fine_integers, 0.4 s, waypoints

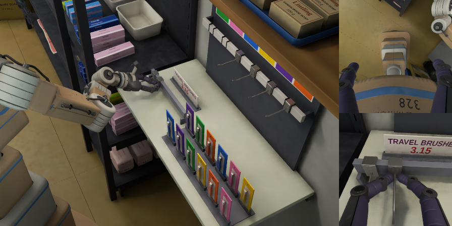R 578 -353 40, 70 -50 -50, -58 -82 0, 5, tips 0 -11 147, 0 11 148. L 283 -26 437, 0 0 -100, 0 -100 0, 126, tips 0 75 146, 0 -74 147. Base. Camera -442 -917 1124, 61 30 -73, 45 -89 1
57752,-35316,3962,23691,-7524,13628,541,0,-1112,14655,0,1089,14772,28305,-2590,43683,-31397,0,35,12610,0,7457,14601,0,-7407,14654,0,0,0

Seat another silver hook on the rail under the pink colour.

57827,-35311,6291,23711,-7518,13620,0,0,1084,13456,0,-2118,12789,28349,-2608,43673,-31397,0,43,12610,0,7457,14601,0,-7407,14654,1,-2,-1
